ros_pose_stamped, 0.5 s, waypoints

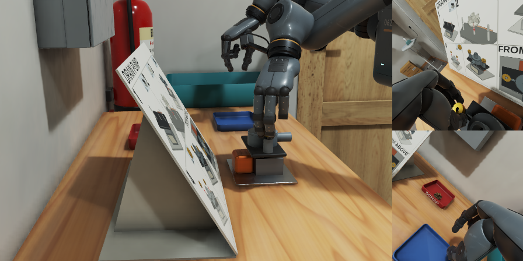R 508 -189 171, -1 0 -100, 100 0 -1, 14, tips 17 26 124, 25 67 125, 6 44 75, -13 40 66. L 571 252 110, 0 -1 -100, -50 -86 1, 17, tips 16 -30 123, 25 -63 124, 6 -64 124, -13 -42 57. Camera 859 1059 341, -18 -95 -27, -98 19 -2
right_pose: {position: {x: 0.5077, y: -0.1890, z: 0.1713}, orientation: {x: -0.706, y: -0.708, z: 0.001, w: 0.003}}
right_gripper: {position: 0.0135}
right_thumb: {thumb_x: 0.0171, thumb_y: 0.0255, thumb_z: 0.1235}
right_index: {index_x: 0.0254, index_y: 0.0674, index_z: 0.1250}
right_middle: {middle_x: 0.0056, middle_y: 0.0437, middle_z: 0.0747}
right_ring: {ring_x: -0.0131, ring_y: 0.0405, ring_z: 0.0664}
left_pose: {position: {x: 0.5710, y: 0.2522, z: 0.1096}, orientation: {x: 0.966, y: -0.260, z: 0.000, w: 0.003}}
left_gripper: {position: 0.0171}
left_thumb: {thumb_x: 0.0163, thumb_y: -0.0296, thumb_z: 0.1231}
left_index: {index_x: 0.0249, index_y: -0.0626, index_z: 0.1242}
left_middle: {middle_x: 0.0056, middle_y: -0.0637, middle_z: 0.1236}
left_ring: {ring_x: -0.0135, ring_y: -0.0420, ring_z: 0.0567}

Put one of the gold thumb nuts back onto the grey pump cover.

right_pose: {position: {x: 0.5082, y: -0.1896, z: 0.1713}, orientation: {x: -0.706, y: -0.708, z: 0.002, w: 0.002}}
right_gripper: {position: 0.0136}
right_thumb: {thumb_x: 0.0170, thumb_y: 0.0251, thumb_z: 0.1235}
right_index: {index_x: 0.0253, index_y: 0.0675, index_z: 0.1251}
right_middle: {middle_x: 0.0056, middle_y: 0.0437, middle_z: 0.0741}
right_ring: {ring_x: -0.0132, ring_y: 0.0404, ring_z: 0.0662}
left_pose: {position: {x: 0.5694, y: 0.2527, z: 0.1095}, orientation: {x: 0.678, y: -0.735, z: 0.002, w: -0.001}}
left_gripper: {position: 0.0020}
left_thumb: {thumb_x: 0.0189, thumb_y: -0.0467, thumb_z: 0.1172}
left_index: {index_x: 0.0240, index_y: -0.0538, index_z: 0.1214}
left_middle: {middle_x: 0.0056, middle_y: -0.0562, middle_z: 0.1208}
left_ring: {ring_x: -0.0132, ring_y: -0.0412, ring_z: 0.0572}
